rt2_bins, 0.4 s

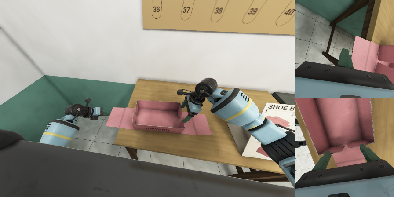R 495 -149 105, -2 20 -98, 100 4 -1, 92. L 482 356 -7, 45 -45 -77, 4 -85 52, 0. Base. Camera 143 12 594, 66 10 -74, 15 -99 0

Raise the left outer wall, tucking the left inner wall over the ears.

0 132 128 125 128 128 128 60 129 114 136 103 127 128 254 128 128 128
